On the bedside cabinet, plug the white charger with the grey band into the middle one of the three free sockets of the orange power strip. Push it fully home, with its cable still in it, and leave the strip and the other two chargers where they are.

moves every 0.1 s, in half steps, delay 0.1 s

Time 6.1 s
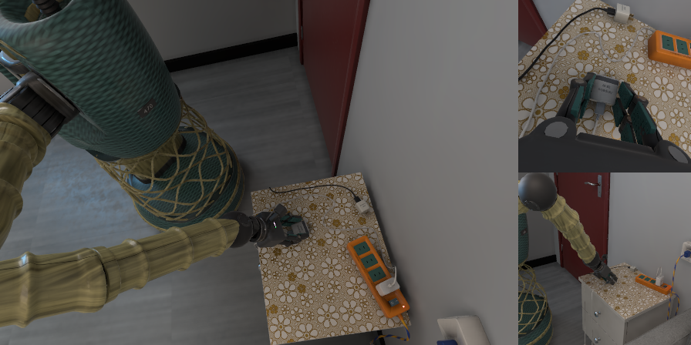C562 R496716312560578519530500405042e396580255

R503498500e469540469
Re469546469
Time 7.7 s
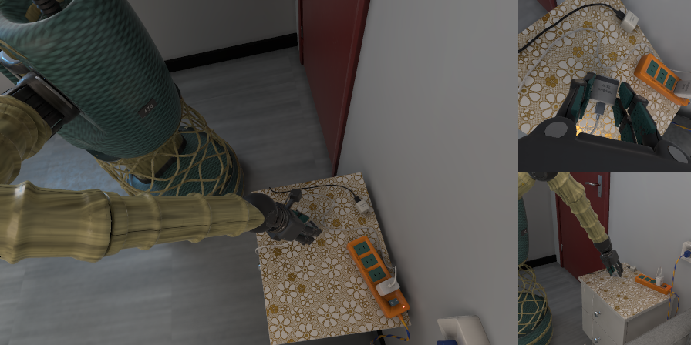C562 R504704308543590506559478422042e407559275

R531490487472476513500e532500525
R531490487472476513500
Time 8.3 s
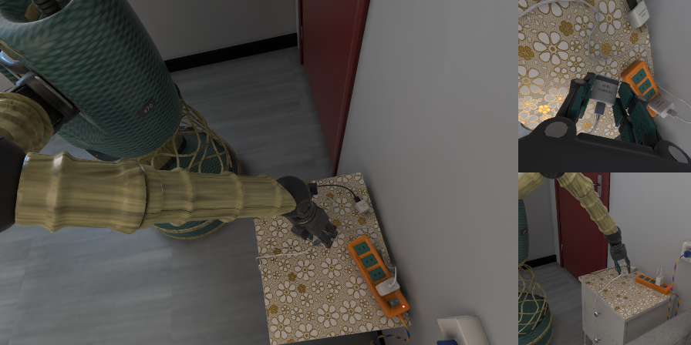C562 R514701304530595489581469450042e417559283

R532490486472476513500
R531490487473476512500
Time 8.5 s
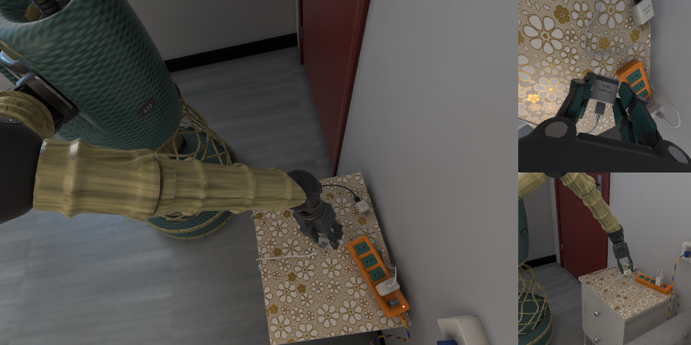C562 R517700302527594481586468461042e421559288

R531490487473476512500
R531490487471476512500
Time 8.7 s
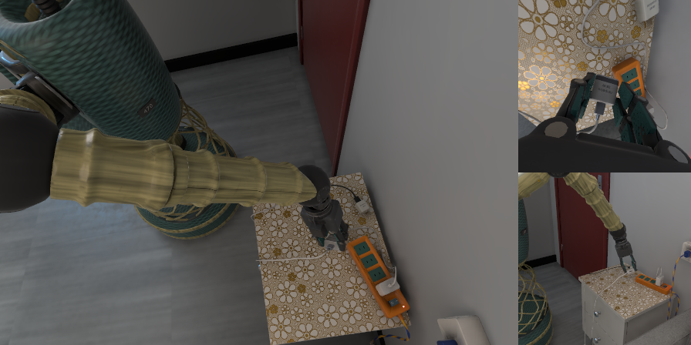C562 R520699301524594474591469472042e425559291

R531492487471476512500
R531490487472476513500
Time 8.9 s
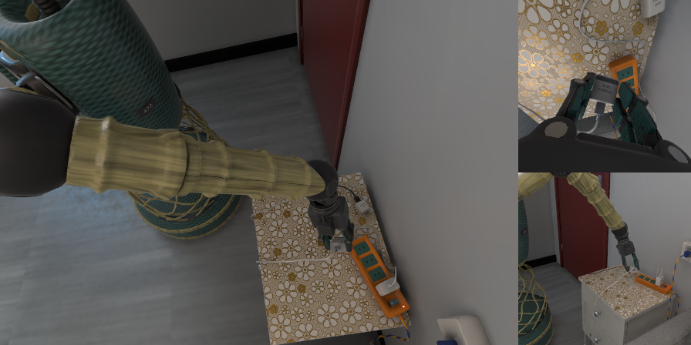C562 R524698299523592467594471484042e428560296

R530490486472476513500
R530490486473476512500e532502551
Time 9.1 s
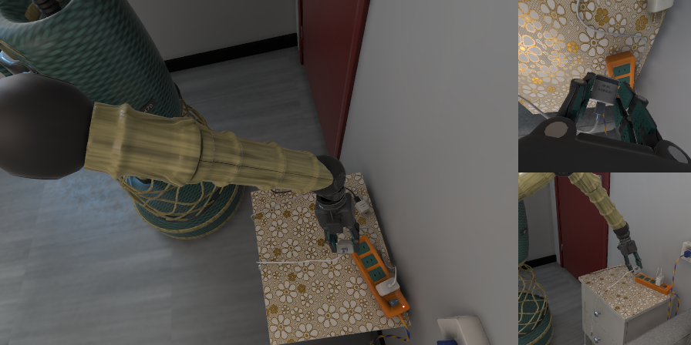C562 R527697298521589460597475495042e432560300

R532490486472476510500e531502552
R532490489471476512500e530506548
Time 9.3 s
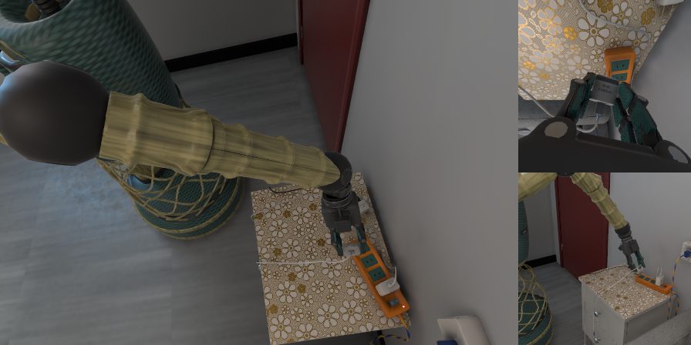C562 R530696296521586453598479506042e435561305

R531492487472476513500e530510545
R532502489473476512500
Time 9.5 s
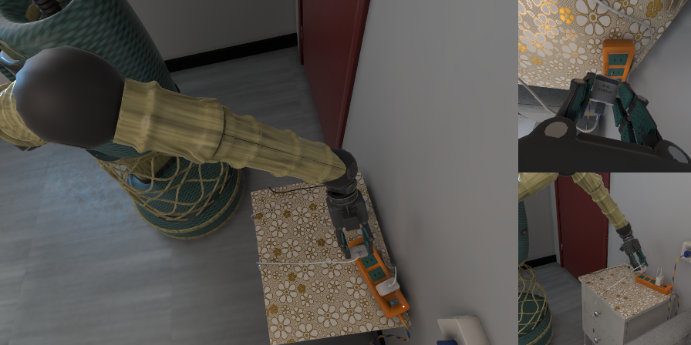C562 R534695295522581446597485517042e438561310

R532514489475478511500
R527526488479482510500
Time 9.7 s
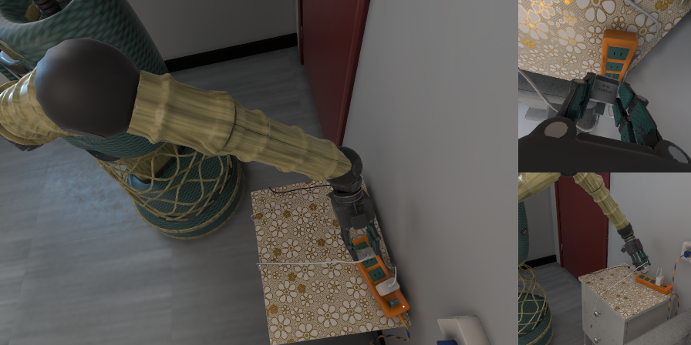C562 R538694293523577441596492527042e442563315

R521528490484486506500e522534508
R510520497491492502500e510528487
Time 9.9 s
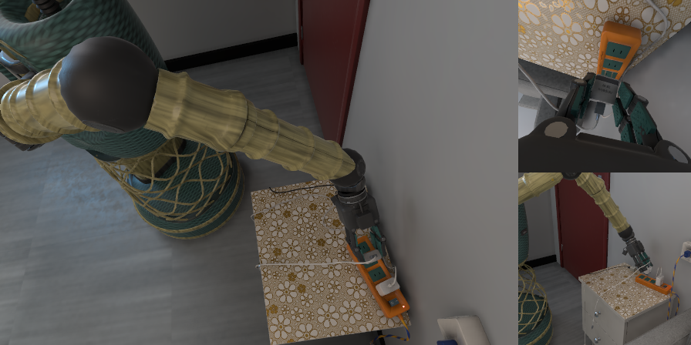C562 R541697292524573436594498534042e445566318

R503508497e499516477
Re496506483
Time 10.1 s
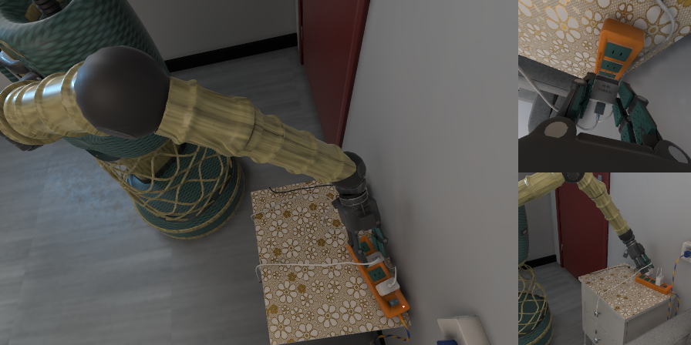C562 R542700291526571434593500537042e447570317

R500500500
hold
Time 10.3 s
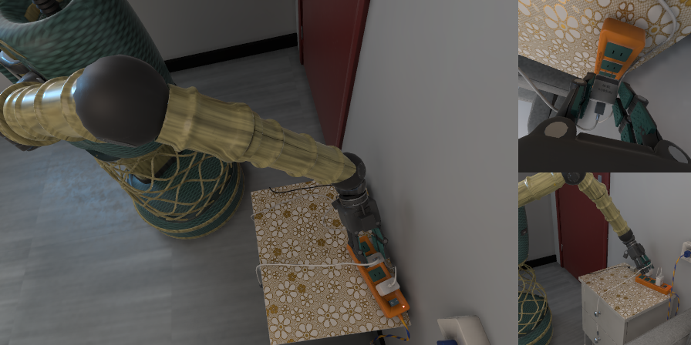C562 R542700291526571435593500537042e446571315

hold
hold
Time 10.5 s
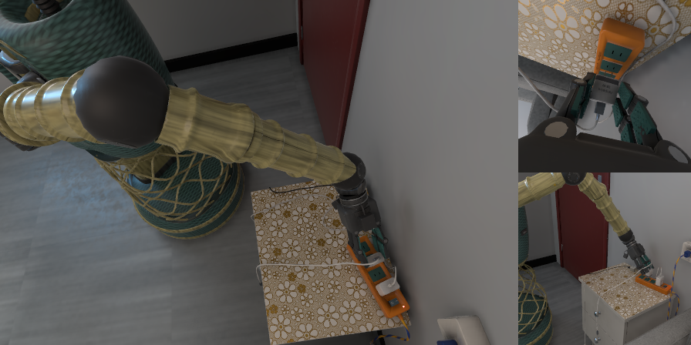C562 R542700291526571435593500537042e446571315

hold
hold
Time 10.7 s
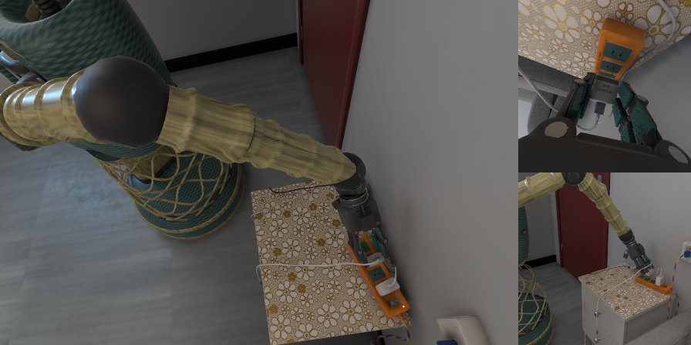C562 R542700291526571435593500537042e446571315

hold
hold
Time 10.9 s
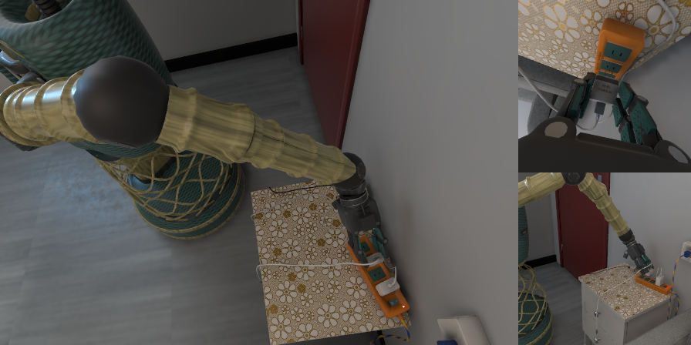C562 R542700291526571435593500537042e446571315

hold
hold
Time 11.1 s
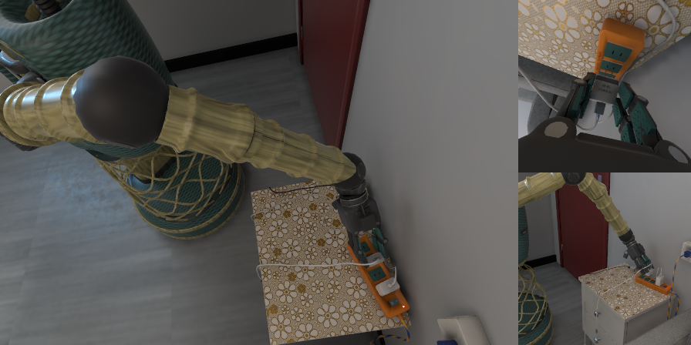C562 R542700291526571435593500537042e446571315

hold
hold
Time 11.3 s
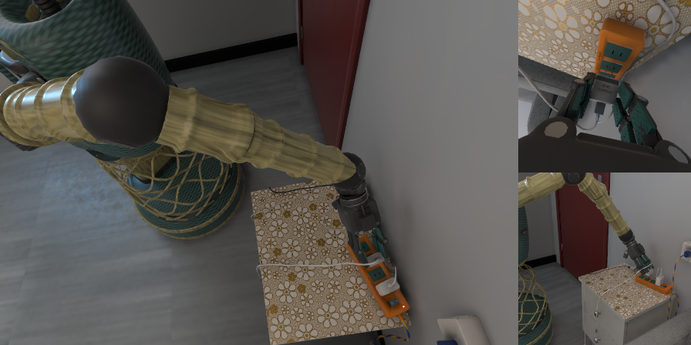C562 R542700291526571435593500537042e446571315

hold
hold
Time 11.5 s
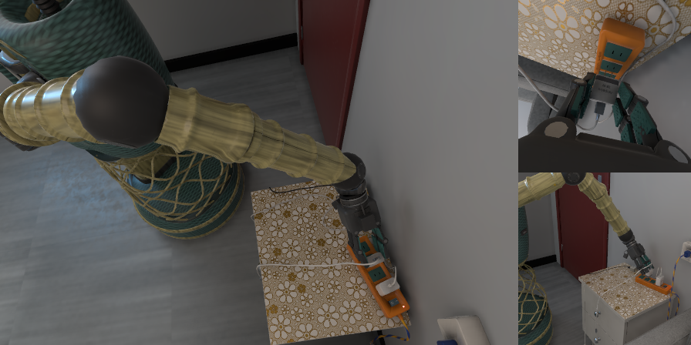C562 R542700291526571435593500537042e446571315

hold
hold
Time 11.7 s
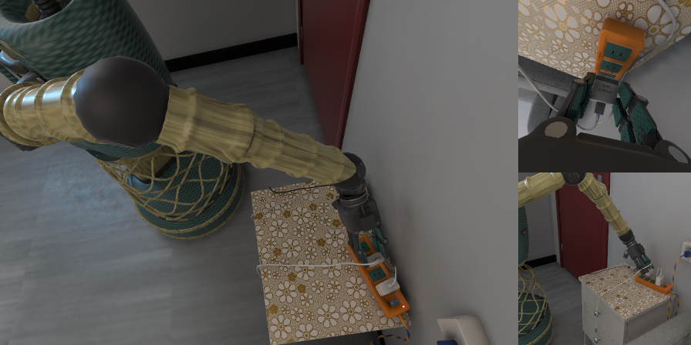C562 R542700291526571435593500537042e446571315

R498506504500498500500
R497510505
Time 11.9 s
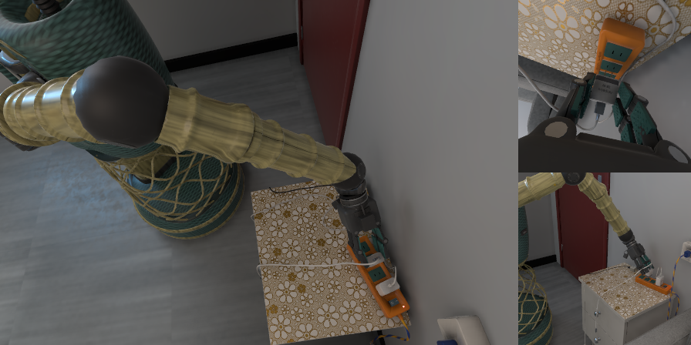C562 R542700291526571435593500537042e446571315

R497512505500498500500
R500510503
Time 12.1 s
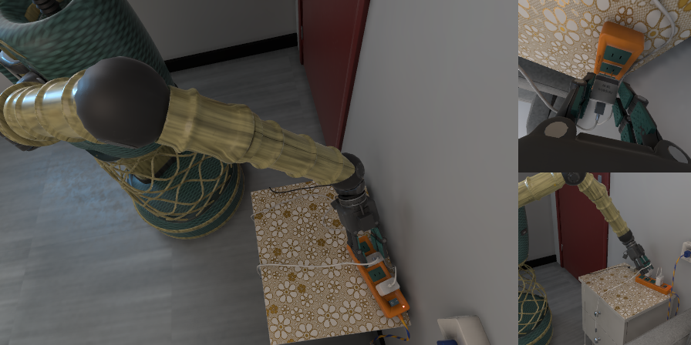C562 R542701292527571435593500538042e446571315

hold
R503504500
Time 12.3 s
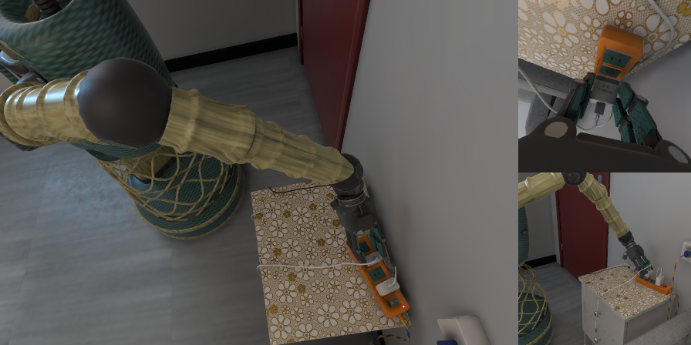C562 R542702292527571435592500538042e447572315

R504504502
R504504502
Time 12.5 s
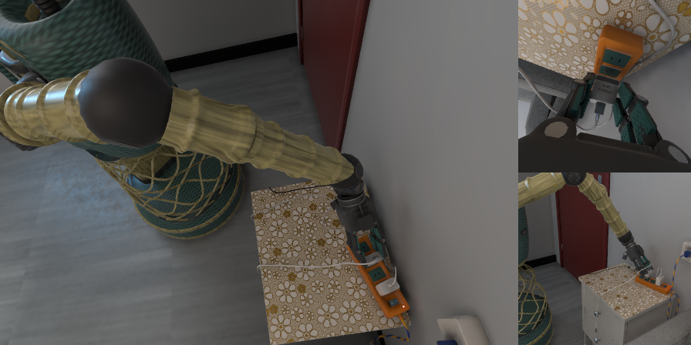C562 R542702292527571435592500538042e447572315

R504504499
R502504496
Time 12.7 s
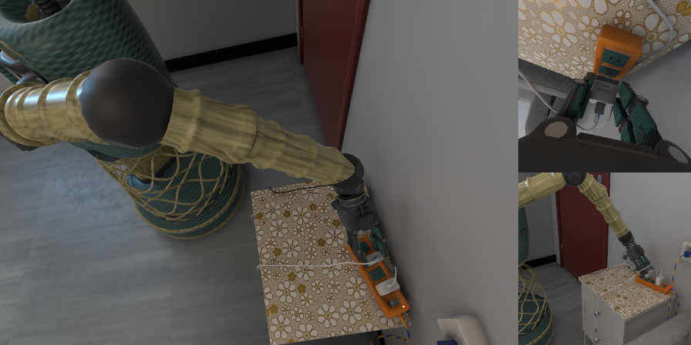C562 R542702292527571435592500538042e447572315

R500506500493500498500e504508502
R497506505489500496500e508510506
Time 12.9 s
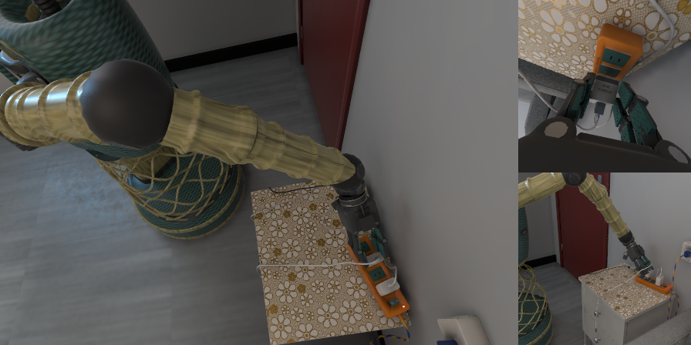C562 R542702292527571435592500538042e447572315

R497502505492500496500
hold
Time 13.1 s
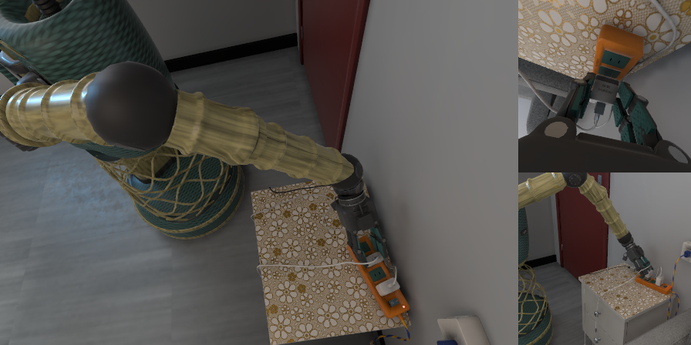C562 R542703292528568432592501538042e448574315

R500498500500500500500
hold
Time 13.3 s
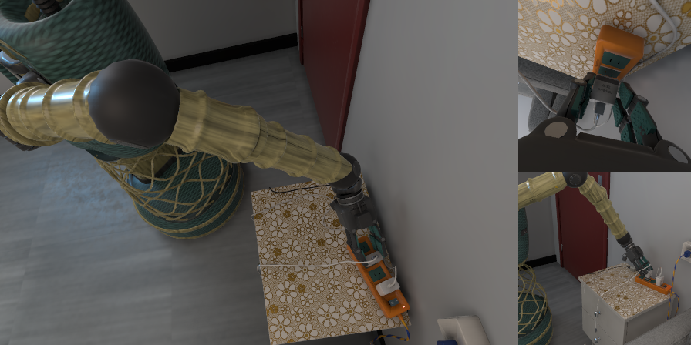C562 R542703292528567431592500538042e448574316

R498500501497500500500
R498504504493500498500e505508503
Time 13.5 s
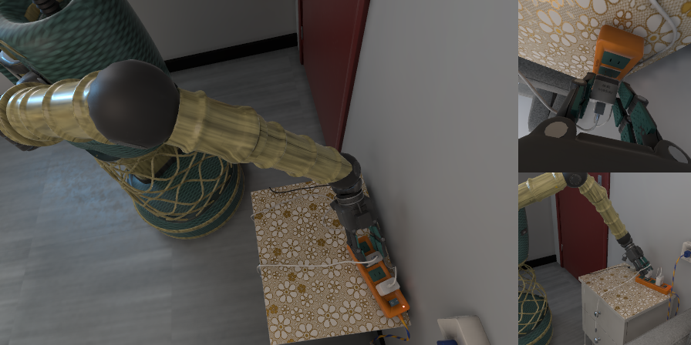C562 R542703292528567431592500538042e448574316

R497510505489500496500e508518501
R498514504492500496500e506522492
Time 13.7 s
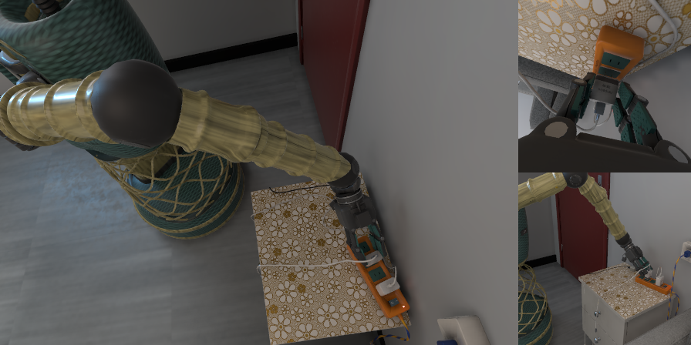C562 R542704293529564429592501538042e449574316

R498516501e501520483
R500518500e501518483
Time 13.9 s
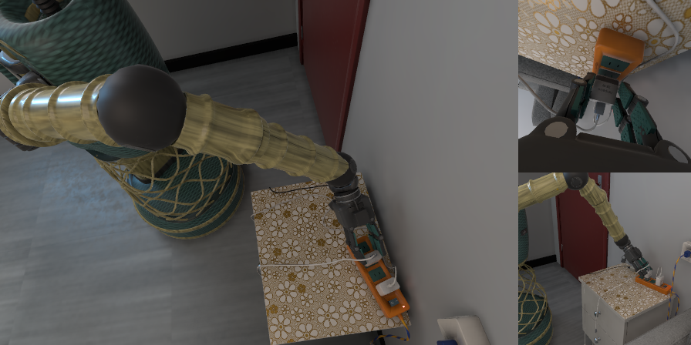C562 R542705293530561427592501538042e450576316

R500518500
R500522500
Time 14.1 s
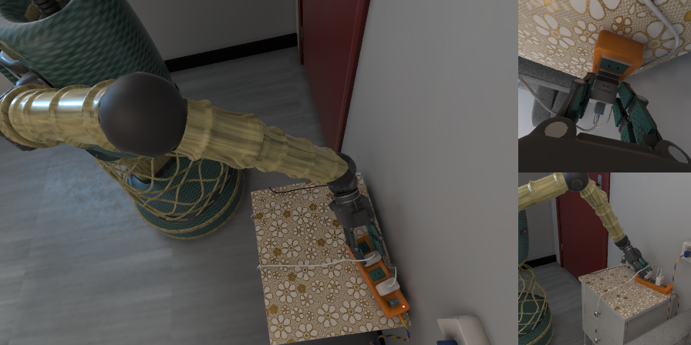C562 R542705293530561427592500538042e450578315

R500524500
R499520498
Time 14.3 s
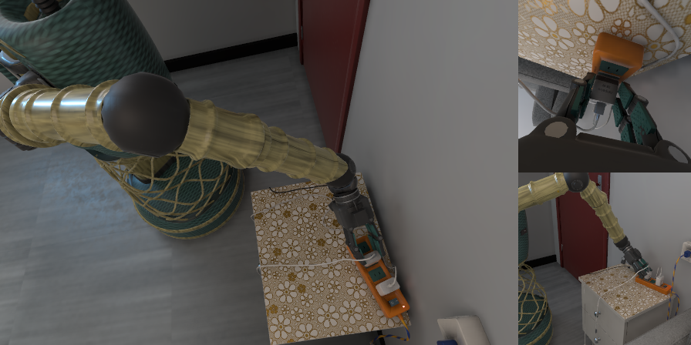C562 R542707293530560426592501538042e450579315

hold
R499510498
R499504498
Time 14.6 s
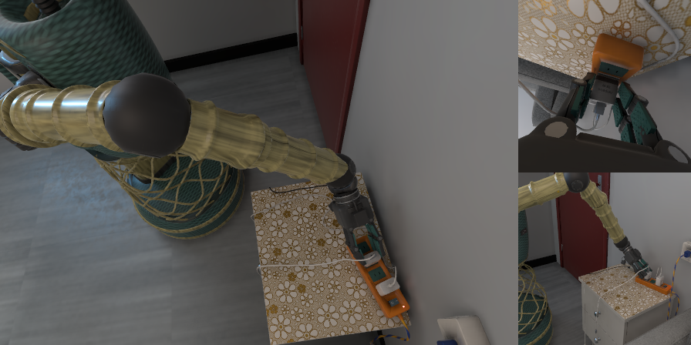C562 R542707293530560426592501538042e450579315

R499502498
hold
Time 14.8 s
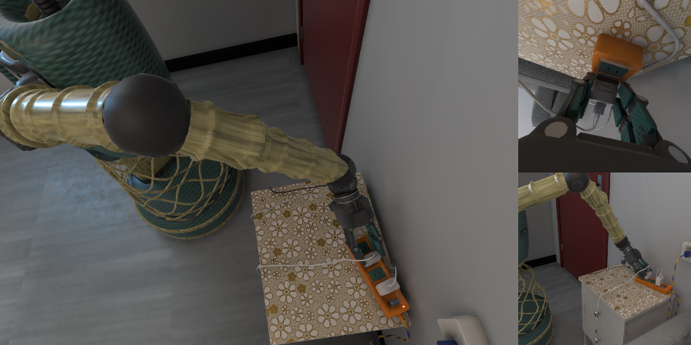C562 R542707293530561427592501538042e450579315

hold
R500500500500500500500
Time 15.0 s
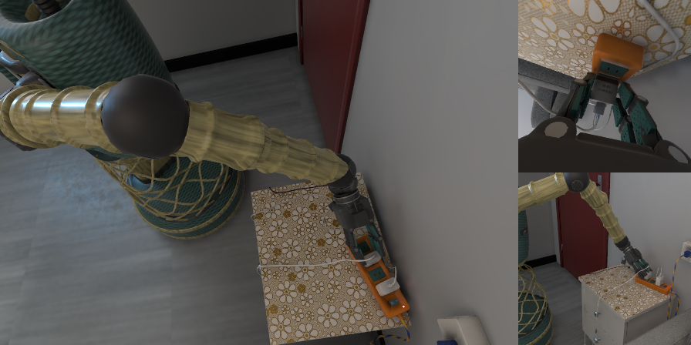C562 R542707293530561427592501539042e450579314

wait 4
R500500500500500500523
hold
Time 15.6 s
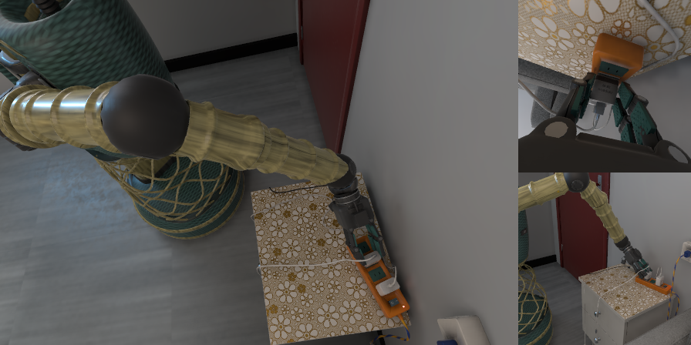C562 R542707293530561427592501539042e450579314

hold
hold
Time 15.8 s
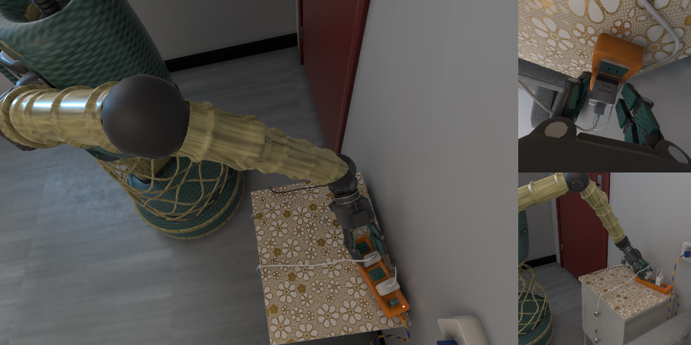C562 R542707293530562427592501539064e450579314

hold
hold
R498498504
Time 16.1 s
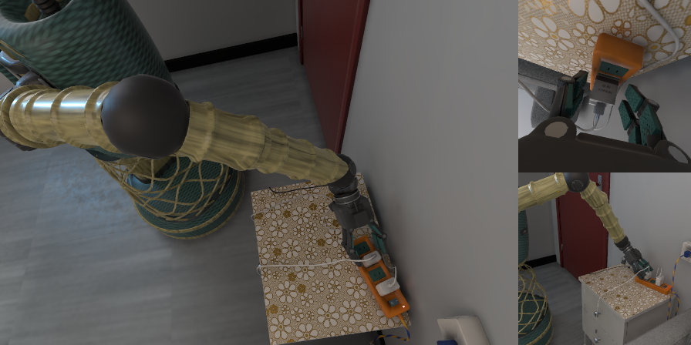C562 R542707293530561427592501539065e450579314

R493492511
R488480523
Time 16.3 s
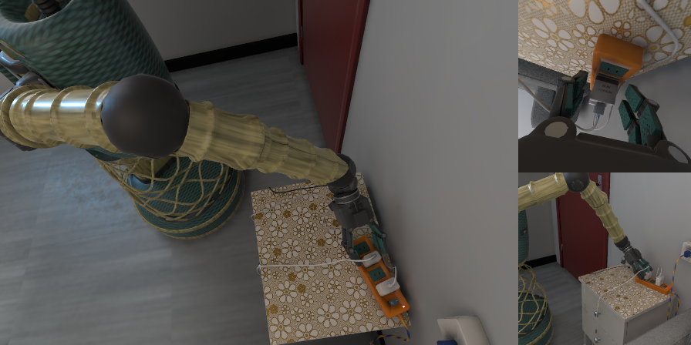C562 R542706294530562427592501539065e450578314

R481466537
R472452547
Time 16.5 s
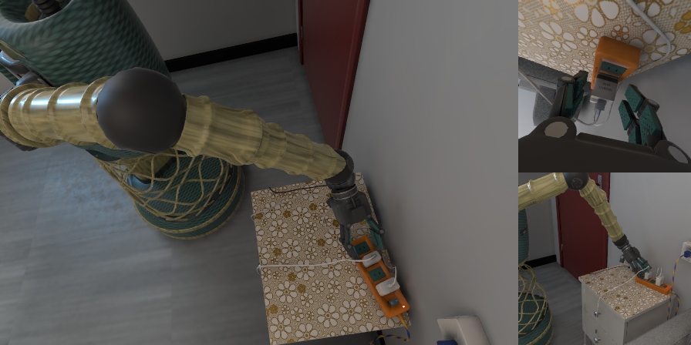C562 R540704297530561427592501539065e449576315

R460440549
R452432546
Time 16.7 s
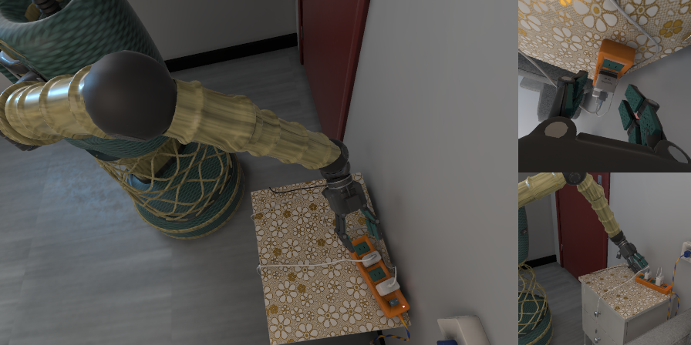C562 R536698302530561427592501539065e448571317

R448430541
R456442535501500502514
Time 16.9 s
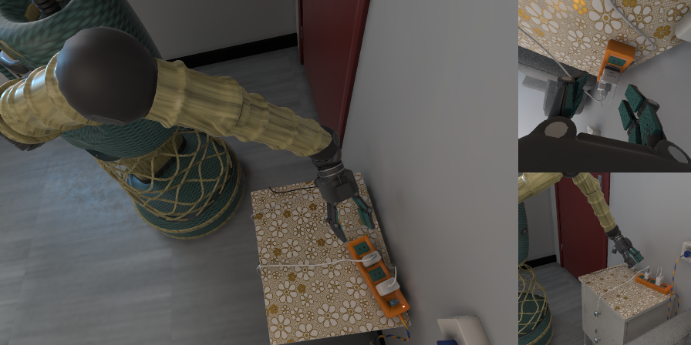C562 R531691307530561427592500539065e444564319

R468460524
R482478513
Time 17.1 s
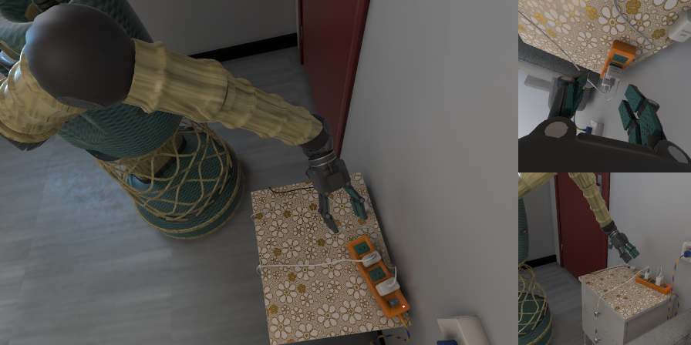C562 R527685310531562428592500539070e440557320

R493492504500502500500
hold
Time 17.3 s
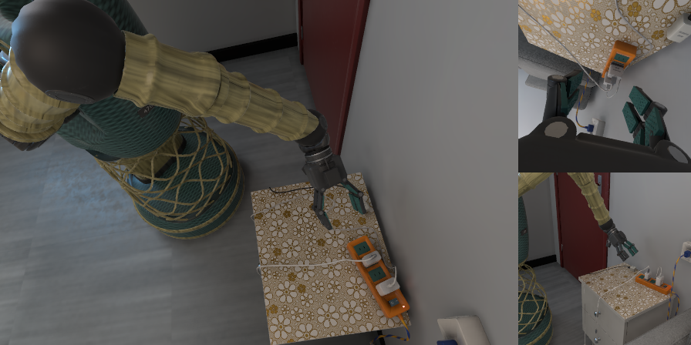C562 R525683311530562427592501539079e439554321

hold
hold
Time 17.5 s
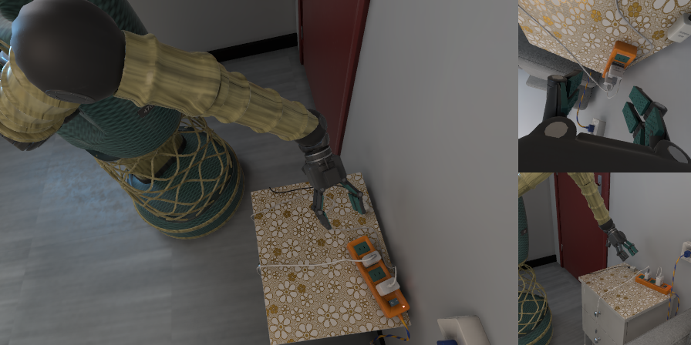C562 R525683311530562427592500539079e439554321

hold
hold
